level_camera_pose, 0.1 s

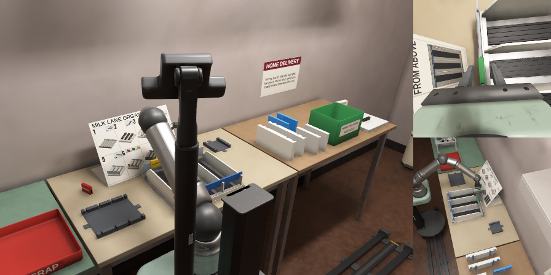R -117 839 1464, 41 86 30, 59 -1 -80, 40. Base. Camera 917, 2 45 89, 100 -5 0
R471710616541586530559499420040 B500500500

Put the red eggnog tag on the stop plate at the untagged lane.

R470705616541586530559499420040
